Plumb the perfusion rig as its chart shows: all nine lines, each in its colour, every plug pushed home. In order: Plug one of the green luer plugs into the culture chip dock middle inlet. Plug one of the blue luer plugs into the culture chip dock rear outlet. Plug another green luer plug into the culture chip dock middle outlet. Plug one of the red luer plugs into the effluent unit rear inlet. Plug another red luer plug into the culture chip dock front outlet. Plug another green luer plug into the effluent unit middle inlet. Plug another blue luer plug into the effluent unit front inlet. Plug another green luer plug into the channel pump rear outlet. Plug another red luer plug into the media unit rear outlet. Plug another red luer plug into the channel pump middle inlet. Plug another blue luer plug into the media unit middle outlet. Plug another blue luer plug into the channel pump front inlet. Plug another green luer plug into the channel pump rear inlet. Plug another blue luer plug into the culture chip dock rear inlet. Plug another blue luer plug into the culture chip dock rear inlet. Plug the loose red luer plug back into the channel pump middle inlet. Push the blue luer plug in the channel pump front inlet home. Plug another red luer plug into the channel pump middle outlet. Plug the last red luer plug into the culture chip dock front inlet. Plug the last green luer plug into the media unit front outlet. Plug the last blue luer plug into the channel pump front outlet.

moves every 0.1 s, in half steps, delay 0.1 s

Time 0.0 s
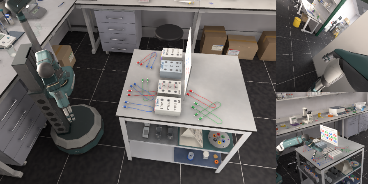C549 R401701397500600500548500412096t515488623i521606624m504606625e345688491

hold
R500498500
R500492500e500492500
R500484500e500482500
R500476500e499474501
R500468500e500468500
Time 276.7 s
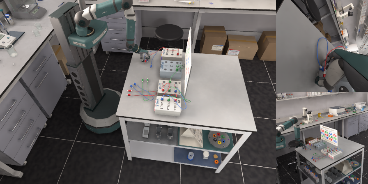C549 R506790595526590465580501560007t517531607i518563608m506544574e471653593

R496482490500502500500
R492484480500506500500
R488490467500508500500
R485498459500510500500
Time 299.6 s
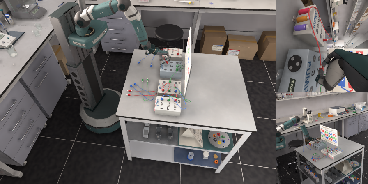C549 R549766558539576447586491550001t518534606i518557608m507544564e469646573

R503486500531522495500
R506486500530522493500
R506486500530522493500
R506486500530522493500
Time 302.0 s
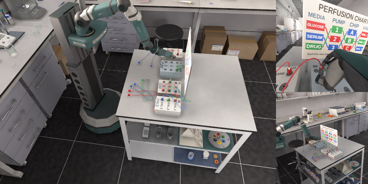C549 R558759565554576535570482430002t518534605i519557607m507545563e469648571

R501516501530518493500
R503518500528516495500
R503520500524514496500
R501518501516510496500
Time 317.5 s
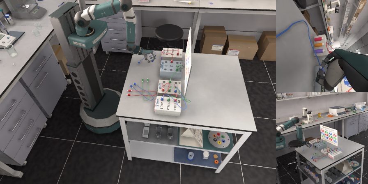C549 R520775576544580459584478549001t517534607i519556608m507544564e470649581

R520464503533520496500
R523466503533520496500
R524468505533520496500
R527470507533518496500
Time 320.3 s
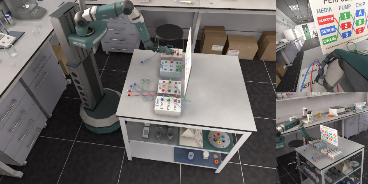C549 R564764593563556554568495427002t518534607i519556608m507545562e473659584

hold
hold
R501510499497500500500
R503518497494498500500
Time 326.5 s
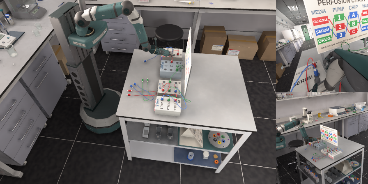C549 R558764587564557552567493426035t516512611i515581612m506543575e473657581

R441448474499504504500
R427446476498504507500
R413454479498504507500
R403464483497504506500t501506495i501494495
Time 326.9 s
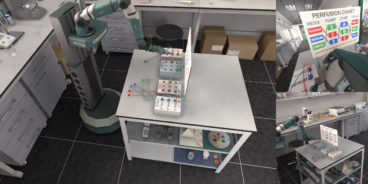C549 R546754582564559549564494424035t516512611i515581612m506543575e468643578

R398478487500504506500t501512495i501489496
R397490492500504506500t501511496i501489497
R395504499498502507500t501506499i501494500
R397518503498500507500t500501500i500496500
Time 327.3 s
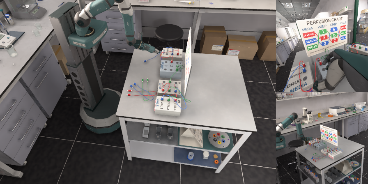C549 R525748578563562547562496422020t517522607i517571608m506543575e462632576

R404536510498500507500i500498500
R415554516498498507500
R432572522498494507500t500503500
R449584528498492507500t500502499i500497499m500500499
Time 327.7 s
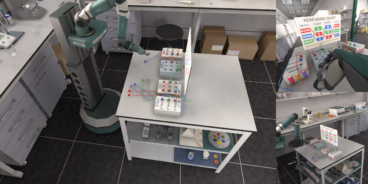C549 R505755579560565546562497422017t517523607i517568608m506543575e464636575

R471588531500492506500t501503500i500499500m500500499
R491586531500492506500t501502499i501497499
R501574527499492504500t500501500i500501500m500500501
R507558521499492504500
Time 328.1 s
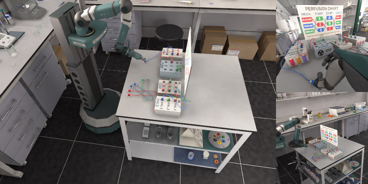C549 R498773585555568548567500425013t517526606i517566608m506543574e472654578

R508538514
R508524509
hold
hold
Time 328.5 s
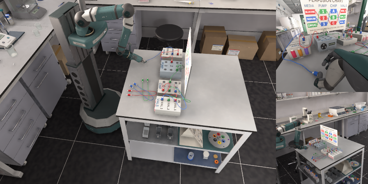C549 R500783589552569550569500428014t517527606i517567608m506543575e474663581

hold
R504506504500498500500t500501500i500499500
R511512511500496500500
R518520516500496500500
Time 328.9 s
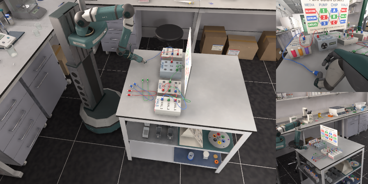C549 R500783589551570550570500428013t517527606i517567608m506543575e474663581

R521524519500494500500
R515524516
R510522510
R507518504500498500500
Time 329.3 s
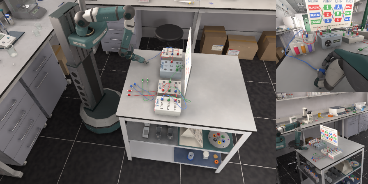C549 R504788593550569552572500431012t517527606i517566608m506543575e475667584

R504512504
R501506501
hold
hold
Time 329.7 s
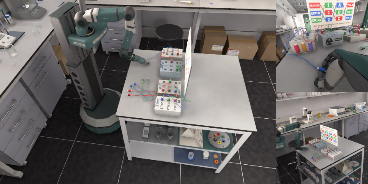C549 R505790594549570552572500431012t517527606i517566608m506543575e475670584

Rt500504500i500495500
hold
Ri501495500
Rt501502500i501495500
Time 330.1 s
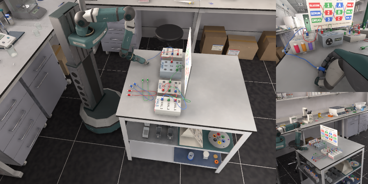C549 R505790594549570552572500431007t517531606i518562608m506543575e475670584

Rt501502500i501495500
Rt500502500i500495500
Rt500499500i500499500
Rt500500499i500499499m500500498
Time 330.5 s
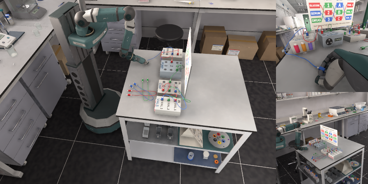C549 R505790594549570552572500431003t518532607i518558608m506543575e475670584

Rm500500497
Rt500502499i500498499
Rm500500498
hold
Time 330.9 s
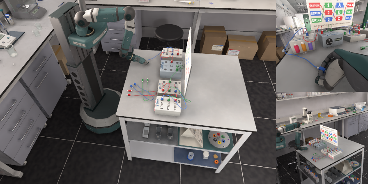C549 R505790594549570552572500431003t518532606i518558608m506543572e475670584

Rm500500499
Rm500500499
R500500500494496503500
R500500500489492508500
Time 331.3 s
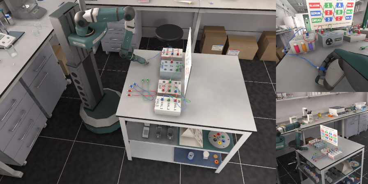C549 R505790594549570552573500431003t518533606i518558608m506544571e475670584

R500498500481486515500
R500500500477482520500
R501498501477480520500
R501498501476478518500
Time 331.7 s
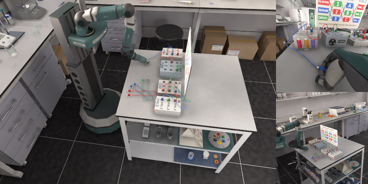C549 R504791593536581546579499439003t518533606i518558608m506544570e474664584

R503500500474476517500
R503500500474474517500
R503500500474474514500
R501500501476472512500
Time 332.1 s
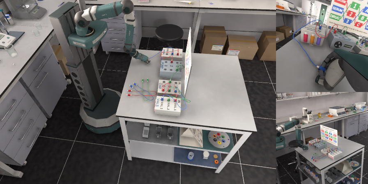C549 R504791593518592535589499454003t518533606i518557608m506544570e473657585

R501498501476472510500
R501498501477470508500
R501500501476470507500
R501500501477470505500
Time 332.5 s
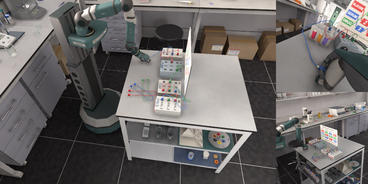C549 R504791593506598521597499474002t518533606i518557608m506544570e472653585

R501500501479470504500
R501498501479470504500
R501498501477468503500
R500500503477468500500
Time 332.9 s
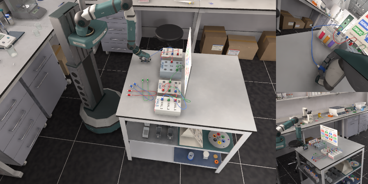C549 R504791592501600505600500496002t518533606i518557608m506544570e471651586

R500500503479470498500
R500500503479470498500
R500500503477468497500
R500500503477468494500
